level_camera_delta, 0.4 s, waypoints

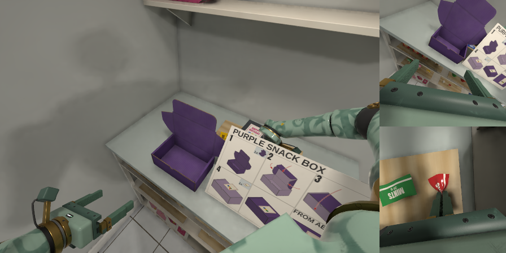R 373 637 392, 30 94 -16, -47 0 -88, 3. L -212 456 174, 42 55 72, 91 -24 -35, 110. Base. Head -24 45. Camera 660, 0 70 71, 100 0 0

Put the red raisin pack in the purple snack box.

R501396499499500500502 L500500500
